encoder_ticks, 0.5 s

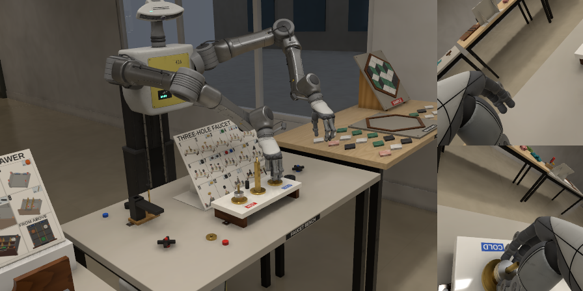R joints 89 13 -108 87 59 -79 137, 657 62 93, 0 0 -100, 84 -54 0, 25, tips 15 27 134, 27 68 135, 7 67 135, -11 45 61. L joints 93 80 -129 109 32 -17 81, 641 384 172, 0 0 -100, -97 26 0, 61, tips 12 -12 134, 25 -90 135, 7 -90 135, -11 -43 71. Torso joints 806. Base. Camera 1692 -1121 717, -72 63 -30, 67 74 -6
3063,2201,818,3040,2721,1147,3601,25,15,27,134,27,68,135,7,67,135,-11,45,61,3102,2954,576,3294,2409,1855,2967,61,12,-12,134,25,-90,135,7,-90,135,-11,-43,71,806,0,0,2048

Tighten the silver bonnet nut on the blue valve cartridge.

3059,2182,832,3010,2752,1111,3630,10,17,61,121,23,52,129,6,51,127,-11,47,60,3101,2953,577,3294,2408,1856,2966,61,12,-12,134,25,-89,135,7,-89,136,-11,-43,72,806,0,0,2048
